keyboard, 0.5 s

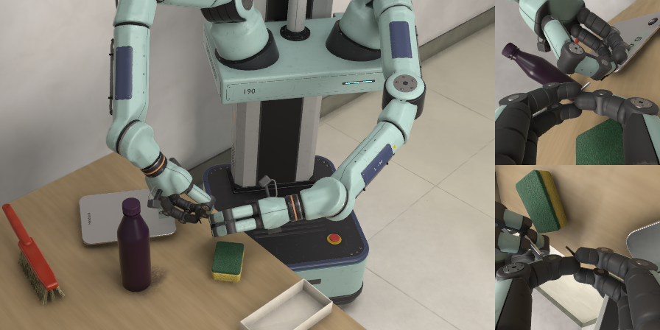R -61 1323 1403, 53 84 4, -77 47 43, 0, tips 0 -8 158, 15 6 159, -15 6 160. L -33 1297 1340, -97 23 -12, 7 70 71, 0, tips 0 8 157, 15 -5 159, -15 -5 159. Camera 1390, 2 64 77, 100 -4 0

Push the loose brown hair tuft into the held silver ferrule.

R> d5 r31 w10 i10 e8 l21 L> a4 f1 w2
